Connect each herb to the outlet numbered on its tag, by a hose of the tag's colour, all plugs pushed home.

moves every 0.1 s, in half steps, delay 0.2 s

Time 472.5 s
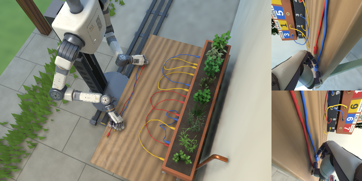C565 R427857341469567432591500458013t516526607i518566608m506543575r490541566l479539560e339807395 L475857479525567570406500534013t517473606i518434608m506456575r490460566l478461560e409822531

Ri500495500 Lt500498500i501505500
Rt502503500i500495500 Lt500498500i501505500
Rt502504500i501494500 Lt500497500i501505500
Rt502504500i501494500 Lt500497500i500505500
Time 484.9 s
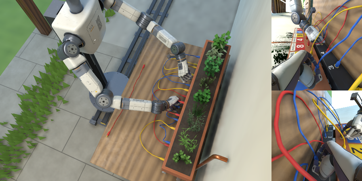C565 R536851375561575476537500593003t517533608i518556609m506545562r490543555l478542551e422794372 L555825414566570471541500591003t520467607i518442608m506455562r490457556l478458550e485787512

R507500498t501508496i502491495
Rt501510495i502489494
Rt502511494i503488493
Rt502512493i503487492
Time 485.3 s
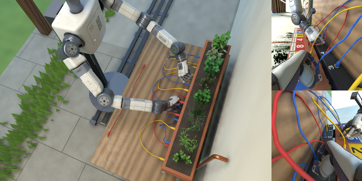C565 R537850375561575476537500593003t517533608i518556609m506545562r490543555l478542551e423794373 L555825414566570471541500591003t519467606i518442608m506455562r490457556l478458550e485787512

Rt502513492i503486491
Rt502514492
hold
R499500499
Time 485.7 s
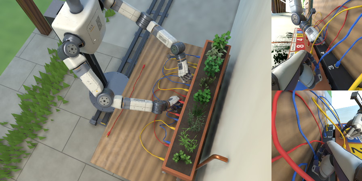C565 R537850375562575476537500593003t517532608i518556609m506545562r490543555l478542551e423794373 L555825414566570471541500591003t519467606i518442608m506455562r490457556l478458550e485787512

R494500500
R494502500
Lt498495498i501506497
R497502497
R498502496t501512493i502487492
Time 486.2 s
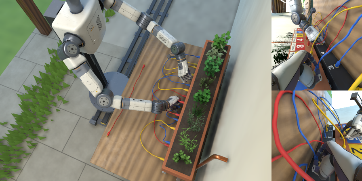C565 R536851375561575476537500593003t517532608i518556609m506545562r490543555l478542551e422794372 L555825414566570471541500591003t519467606i518442608m506455562r490457556l478458550e485787512

R503502494t501511494i502489493 Lt499494497
R507502495t501512493i501488492 Lt499495497
R508500497t502513493i500487491
R505500497t502514492i503486491
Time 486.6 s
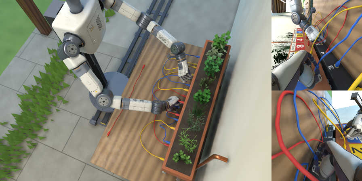C565 R536851374561575476537500593003t517533607i519556610m506545562r490543555l478542551e422794373 L555825414566570471541500591003t518467607i518442608m506455562r490457556l478458550e485787512

hold
hold
hold
hold
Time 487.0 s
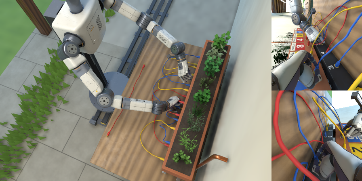C565 R536851374561575476537500593003t517533608i518557609m506545562r490543555l478542551e423794373 L555825414566570471541500591003t518467606i518442608m506455562r490457556l478458550e485787512

R505500497 L504500498
R507500495 L507500498
Li501507496
Lt500493497i502508496
Lt500492496i502509495
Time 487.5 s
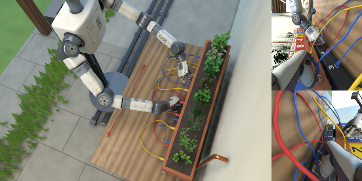C565 R537851374561575476537500593003t517533608i518557609m506545562r490543555l478542551e423794373 L556825414566570471541500591003t518467606i518442608m506455562r490457556l478458550e485787512

Lt500491495i502510494
Lt500490495i502511494
Lt500489494i502512493
R505498497
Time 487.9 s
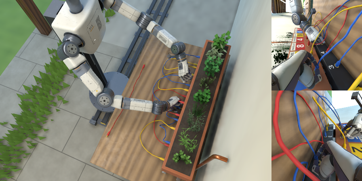C565 R537851374562575475537500593003t517533608i518557609m506545562r490543555l478542551e423794373 L556825414566570471541500591003t518467606i519442608m506455562r490457556l478458550e485787511

R505496497
R505494497
R505494497 L504502498
hold
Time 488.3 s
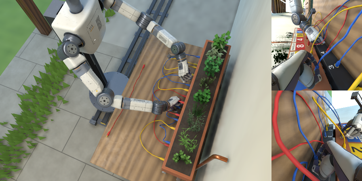C565 R537850374561575475537500593003t518533608i518557609m506545562r490543555l478542551e423794373 L556825414566570471541500591003t518466606i519442608m506455562r490457556l478458550e485787511

hold
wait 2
Rt502517490i504483489m500500501r500500501 Lt501486492i503515490m500500501l500500501
Rt503525483i506476481l500500501 Lt502477486i504522484r500501501
Rt504530478i507473476 Lt503473481i506525479
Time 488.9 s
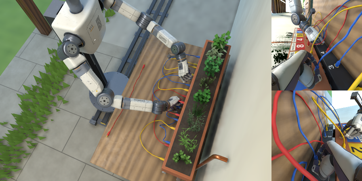C565 R537850374561575475537501593003t518533608i518556609m506545562r490543555l478542551e423794373 L556825414566570471541500591003t518467606i519442608m506455563r490457556l478458550e485787511

Lr499500500
R507496495t504530477i507472476 L508500497t503472480i506527478
R511496494m500500499r500500499l500500499 L511500497m500500499
R512496492 L512500495
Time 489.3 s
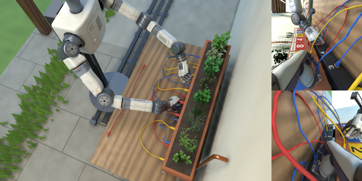C565 R537850374561575475537501593003t518533608i518557609m506545563r490543557l478542551e423794373 L556825414566570471541500591003t518466607i519442608m506455563r490457556l478458551e485787511

R515496492 L515502495
L515502495
hold
hold
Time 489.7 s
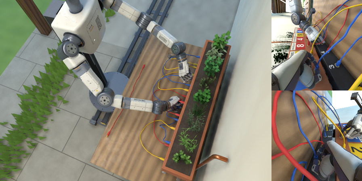C565 R537850374561575475536501593003t519533608i519557609m506545562r490543556l478542551e424793373 L557825413565570471541500591003t518466607i519442609m506455563r489457556l478458551e485786510

hold
R516498491503500500500
R518498489501500499500
R518496489500502497500
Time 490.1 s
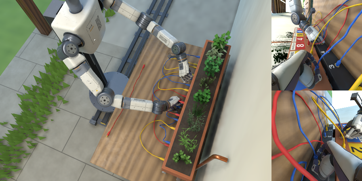C565 R537850374561575475536501593003t519533608i519557609m506545562r490543556l478542551e424793373 L557825413566570471541500591003t518466607i519442609m506455562r489457556l478458551e485786510

hold
R509498492t503524483i506477481l501500500
R508498494503500503500
Rt503525482i506476479
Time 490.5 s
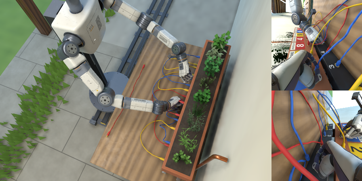C565 R539850373564573474537501593000t520540604i520550606m506545562r490543556l478542551e424794374 L557825413565570471541500591003t519466607i519442608m506455562r489457556l478458551e485786510

Rt503526480i507476477
Rt503526479i507475476
R503504497500500500500 L504504498
hold
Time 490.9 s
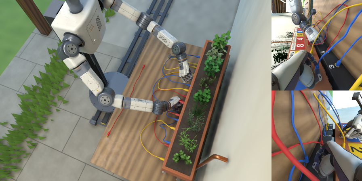C565 R539850373564572474536501593000t519541606i519550608m506545562r490543556l478542551e424794374 L557825413565570471541500591003t519466607i519442608m506455562r489457556l478458551e485786510

hold
R504500498
hold
R504500498
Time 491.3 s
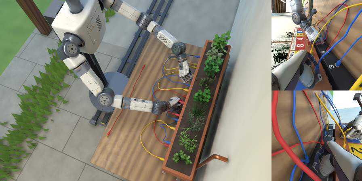C565 R539850373565571473536502593000t519541606i519550608m506545562r490543556l478542551e423794374 L557825413566569471541500591003t519466607i519442609m506455562r489457556l478458551e485786510

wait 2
Lt502474482i506525480
Rt502521485i505480481m500500502r500500501l500500501 Lt500487493i502513493
Rt500505494i502496493m500499505r500499502l501498503 Lt500501500i500499500
Rt498489501i498514499m500500507r500498506l501498505 L504502498t500503500i500497500
Rt497484501i497519500m500499509r500498509l501498507 Lt500505500i500495500
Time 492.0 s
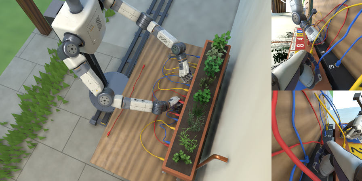C565 R539850373565571473536502593000t519541606i520550608m506545563r490543556l478542551e423794374 L557825413566570471541500591003t518466607i518442609m506455562r489457556l478458551e485786510

Rt498487502i495520502m500499507l500499507 Lt499510500i499489500m500501504r500501502l500501501
Rt499492501i495513500 Lt499507500m500501506r500500504l501503503
Ri496507499 Lt499503499i499495499m500500506r500501505l500501503
Lm500500506r500501503l501501505
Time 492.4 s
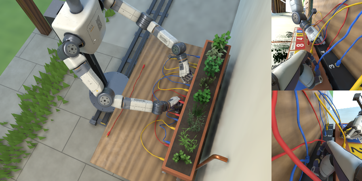C565 R539850373565571473536502593014t517528606i517570608m506543573r490540565l479539559e423794374 L557825413566570471541500591014t518474607i518434609m506456565r490458557l478459552e485786510

Ri498500500 Lm500500505r501503504
Ri498498501l501500499 Lm500501504r501502504l501501504
Ri498497501
Ri498496500 Lm500500502r500500502
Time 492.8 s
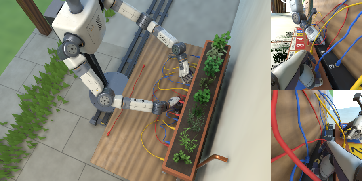C565 R539850373565571473536502593019t517525607i516574607m506543574r490540566l478539560e423794374 L557825413566570471541500591016t517475606i517431608m506456572r490460563l478461557e485786510

Ri499496500 Lm500500501l500500501
hold
Ri500498500
hold
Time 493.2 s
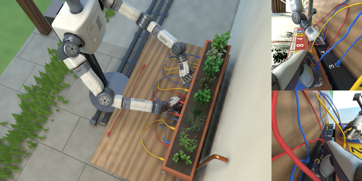C565 R539850373565571473536502593017t517525607i517570608m506543574r490540566l479539559e423794374 L557825413566570471541500591016t517475606i517431608m506456574r490460565l479461559e485786510

hold
R501498499 L500498500
R489488501 L488486505
R473476503 L474472511
R463466505 L464464516
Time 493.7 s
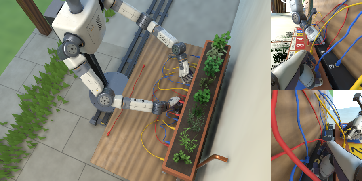C565 R538850373565571473536502593016t517525607i517569608m506543574r490540566l479539559e422795373 L557825413566570471541500591016t517475606i517431608m506456574r490460565l478461560e485787511

R461464505 L463462515
R471476506 L474474509
R487490502l500500501 L490490502
hold
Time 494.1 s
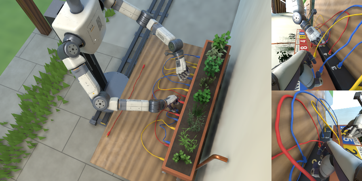C565 R531844374564572473537502593016t517525607i517569608m506543574r490540566l479539559e414794367 L550818416566569471541500591016t517475606i517431608m506456574r490460565l478461560e485789519

hold
hold
hold
hold
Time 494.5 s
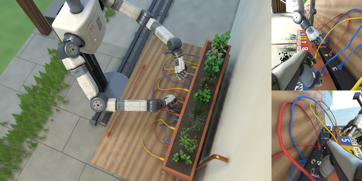C565 R531843374564572474536501593016t517525607i517569608m506543574r490540566l479539560e413794367 L550817416565570471541500591016t517475606i517431608m506456574r490460565l478461560e485789519

Rl500501500 L501498501
hold
hold
hold
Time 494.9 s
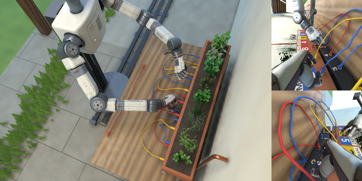C565 R531843374564572474536501593016t517525607i517569608m506543574r490540566l479539560e413794367 L550817416566570471541500591016t517475606i517431608m506456574r490460565l478461560e485789519

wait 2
Lt500502504i500497505m500500503
Rl500500499 Lt500510513i500486514m499496520
Rl500499499 Lt501524518i503473517m498478541
Lt498532512i506470510m499453545
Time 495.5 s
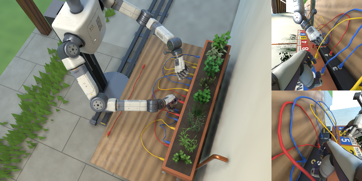C565 R531843374564572474536501593016t517525607i517569608m506543574r490540566l479540560e413794367 L550817416566570471541500591018t517476608i517429611m506457577r490460565l478461560e485789519

Lt499525504i505482503m501450529
Lt498513499i504491499m502458509
Rl500500501 Lt499506499
hold
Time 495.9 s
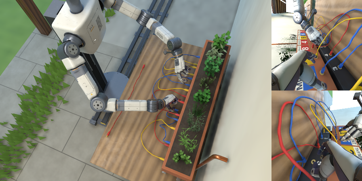C565 R531843374564572474536501593016t517525607i517569608m506543574r490540566l479539559e413794367 L550817416566570471541500591091t516508624i522397625m505409626r490460565l478461560e485789519

hold
hold
L499500499503502494500t500488501i500511501m500511500
L499502499505502488500i500512501m500512500
L497502500506504484500t500486501i500512500m500512500
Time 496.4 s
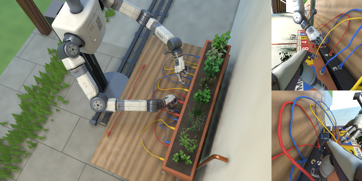C565 R531843374564572474536501593016t517525607i517569608m506543574r490540566l479539560e413794367 L550817416566569471541500591096t515512623i524395625m506394625r490460565l478461560e485789519

Rl500501500 L497502500507504480500t500488500i500510499m500512500
L499502501509504478500t500487500i500511500m500512500
L497502500509504478500t500488500i500512500m500512500
Rl501500500 L497502500509504478500t500489500i500512500m500512500
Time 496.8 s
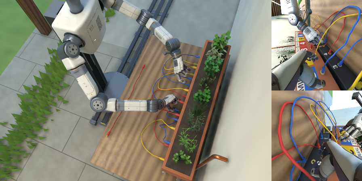C565 R531843374564572474536501593016t517525607i517569608m506543574r490540566l479539560e413794367 L549817416573562472542490590067t515494624i523412625m506412625r490460565l478461560e485789520

L497502500509506478500t500490500i500512500m500512500
L499502501509504478500t500491500i500511500m500512500
L497502503509504478500t500492500i500505500m500505500
L496502502509504478500t500497500i500503500m500504500
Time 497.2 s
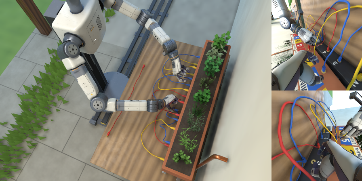C565 R531843374564572474536501593016t517525607i517569608m506543574r490540566l479539560e413794367 L549817416580553473543479588042t515482624i523426625m506425625r490460565l478461560e484790521

L499502501509504478500t500497500
L499502499509504478500t500496499i500504499m500504499r500499500
L499502501509504478500t500499500i500501500m500501500
L499502501509506478500t500499500r500500501
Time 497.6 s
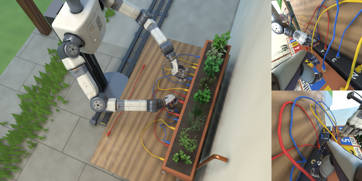C565 R531843374564572474536501593016t517525607i517569608m506543574r490540566l479539559e413794367 L549817417588540474541466585028t515475625i523432625m506433625r490460565l478461560e483792522

Rl500499501 L499504501510506477500
L497504500510504477500m500499500
L497504500509504478500
L500504500506504481500
